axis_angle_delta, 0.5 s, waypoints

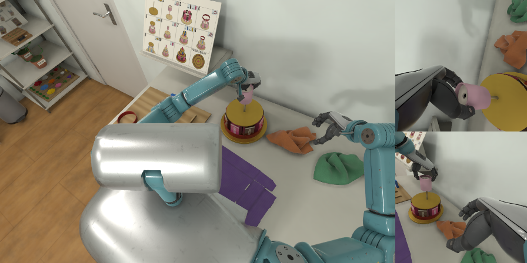R 540 -205 293, -13 41 -90, 95 31 0, 63, tips 15 8 124, 21 85 125, 4 86 125. L 639 112 265, 17 29 -94, -87 50 0, 54, tips 15 -11 124, 21 -80 125, 4 -79 125. Base. Camera -5 -166 990, 41 39 -83, 55 -83 -12

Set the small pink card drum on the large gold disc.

right position: 0.0 0.0 0.0; rotation: -0.10 -0.83 0.55 0.1; gripper: 6.3; thumb: 0.0 0.0 0.0; index: 0.0 0.0 0.0; middle: 0.0 0.0 0.0
left position: 0.0 0.0 -3.0; rotation: 0.90 -0.35 -0.24 0.1; gripper: 3.9; thumb: 0.0 -1.4 -0.2; index: 0.0 0.9 -0.1; middle: 0.0 0.5 -0.1
base: 0.0 0.0 0.0
